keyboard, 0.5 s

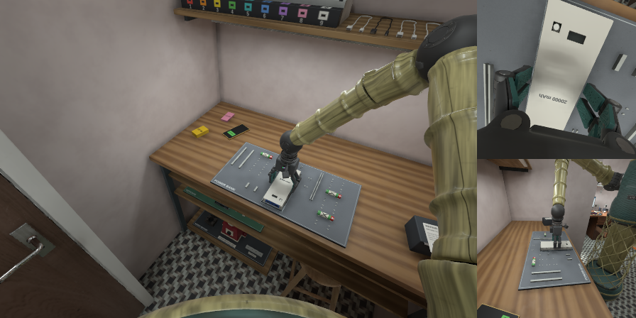R 197 749 634, 1 100 -1, -85 1 52, 91. Base. Camera 797, 0 69 72, 100 0 0

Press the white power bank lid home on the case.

> a1 r16
